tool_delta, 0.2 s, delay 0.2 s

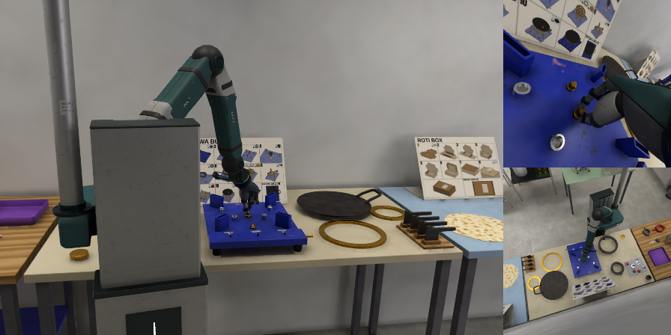R 5 579 1532, 0 100 0, 62 0 79, 0, tips 8 37 124, 25 56 126, 6 45 69. Base. Camera 1464, 1 26 97, 100 -3 0

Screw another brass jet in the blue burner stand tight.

R500500500500500500500t513514494i495485493m500500499 B500500500
